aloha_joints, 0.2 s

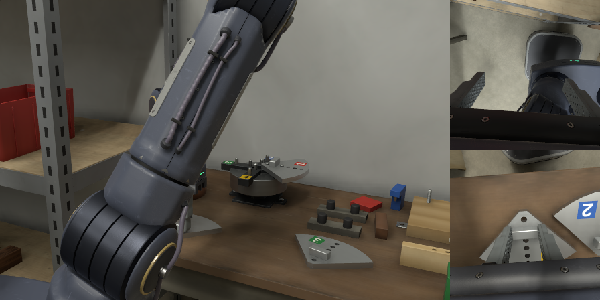R joints 6 22 30 120 -37 55 -128, 361 -132 24, 0 0 -100, 8 100 0, 36. L joints -21 -23 -2 108 -20 101 16, 230 267 251, 0 0 -100, 0 -100 0, 110. Torso joints 437. Base. Camera -397 -490 414, 91 31 -28, 33 -94 1
[-0.358, -0.406, -0.029, 1.889, -0.348, 1.766, 0.283, 1.00, 0.110, 0.393, 0.518, 2.088, -0.638, 0.961, -2.231, 0.32, 0.437, 0.000, 0.000, 0.000]

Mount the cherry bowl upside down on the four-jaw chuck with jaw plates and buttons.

[-0.358, -0.406, -0.029, 1.889, -0.348, 1.766, 0.283, 1.00, 0.109, 0.394, 0.519, 2.088, -0.639, 0.961, -2.228, 0.23, 0.437, 0.000, 0.000, 0.000]
